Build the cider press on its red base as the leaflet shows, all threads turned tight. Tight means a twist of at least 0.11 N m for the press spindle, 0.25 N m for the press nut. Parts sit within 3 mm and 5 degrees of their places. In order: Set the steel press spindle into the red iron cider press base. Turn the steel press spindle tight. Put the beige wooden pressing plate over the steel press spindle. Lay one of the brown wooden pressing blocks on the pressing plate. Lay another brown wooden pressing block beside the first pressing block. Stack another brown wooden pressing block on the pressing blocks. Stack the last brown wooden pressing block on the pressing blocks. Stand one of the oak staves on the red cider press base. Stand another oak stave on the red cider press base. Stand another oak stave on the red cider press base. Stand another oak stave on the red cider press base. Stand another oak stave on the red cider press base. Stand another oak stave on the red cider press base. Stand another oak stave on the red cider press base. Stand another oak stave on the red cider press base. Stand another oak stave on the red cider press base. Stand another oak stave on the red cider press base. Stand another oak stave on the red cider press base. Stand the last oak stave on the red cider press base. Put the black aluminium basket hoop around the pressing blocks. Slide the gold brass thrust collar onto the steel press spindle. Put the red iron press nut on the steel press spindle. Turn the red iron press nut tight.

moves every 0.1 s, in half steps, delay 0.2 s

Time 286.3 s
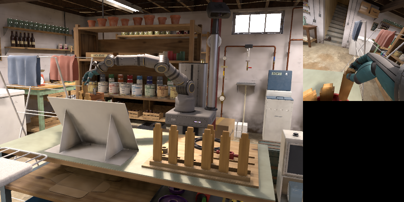C510 R397546650456586473433489573007t513529604i520549606m505550605e515512646

hold
hold
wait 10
R509500493499500502500
R518500485499502504500
R526500480
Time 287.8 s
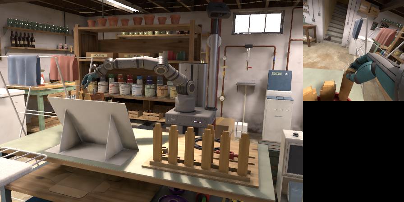C510 R397548649456586473433488574007t513529604i520549606m505550605e515513645

R532502477497504503500t501512496i498492497m500495498
R526502482
R520502486
R512502491499502502500
R506504496
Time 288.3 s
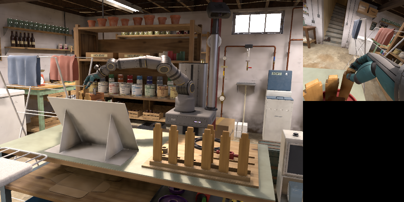C510 R401548646454584473435488575007t513529604i519549605m505550605e520511642

R503506499
R502508501
R500512500
R501514498
R501512498
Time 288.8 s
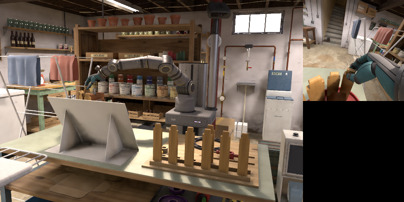C510 R402549646453584473435488575007t513529604i519549605m505550605e521511641

hold
hold
hold
hold
R500510500
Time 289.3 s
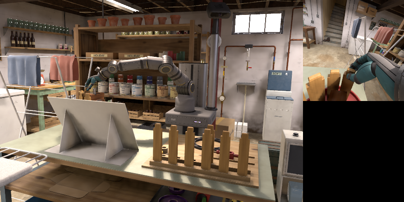C510 R402551645453584473435488575007t513529604i519549605m505550605e521512640

R500520500t501509497i499494498m500496498
R500524500t500503499i500498499m500499499
R500522500t500499500i500501500m500501500
R500514500t500499500i500502500m500502500
R500508500t500499500i500502500m500502500
Rt500498500i500502500m500503500
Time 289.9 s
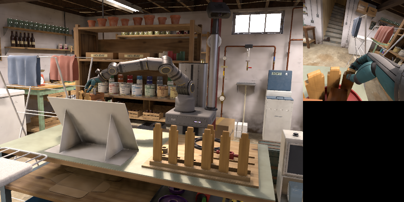C510 R402554645453584473435488575010t512528604i519550606m506551605e521513640

Rt500497500i500503500m500503500
Ri500504500
Ri500503500
hold
Ri501500500
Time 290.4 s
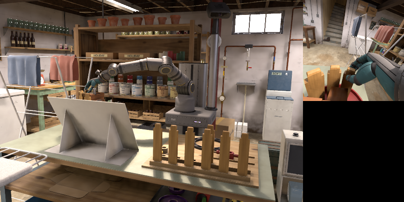C510 R402555646453584473435488575017t512525604i519554605m506554605e521513640

R500496500
R500476500
R503454497t501498500i500501500m500502501
R515436488
R533428474
R563424448500494500500e563466485
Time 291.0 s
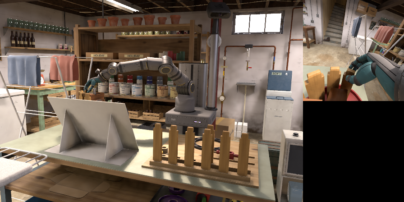C510 R402551645453584473435488575019t513524604i520555606m506555605e522511640

R590426426499488497500
R613440405497478497500
R626458393497470497500
R633480384495460496500
R637494380496454494500
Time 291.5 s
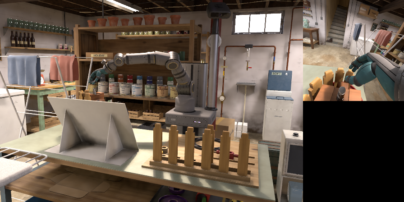C510 R417538633455584469430489571021t513522604i520556606m506556606e538503638

R637504380494450494500
R638510378494446494500
R638514378494442494500
R638516378494438494500
R636518377493434491500
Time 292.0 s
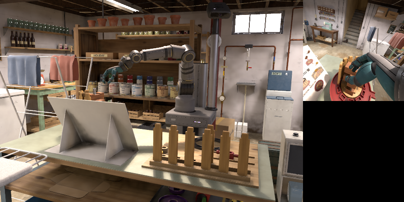C510 R446537608471583453410493543021t513522604i520556606m506556606e557493647

R636520377493432491500
R634520376493430491500
R637520375492428493500
R634520376492428493500
R637520375490426492500
